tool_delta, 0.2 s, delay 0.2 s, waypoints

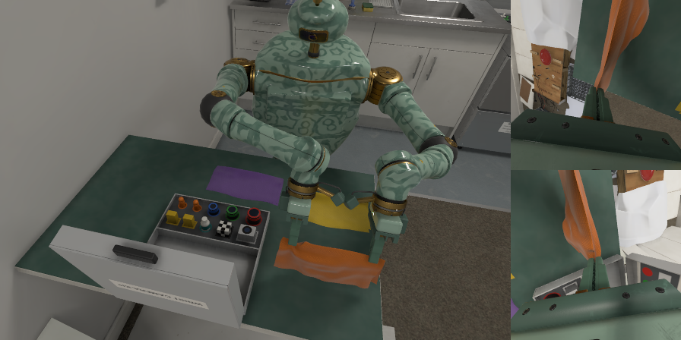R 100 646 443, -10 92 -39, -20 -40 -89, 2. L 281 644 397, -9 92 -39, 21 40 89, 2. Base. Camera 798, 1 69 73, 100 -1 0

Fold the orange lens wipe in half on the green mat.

R499546523489500500498 L501456523511499500498 B500500501
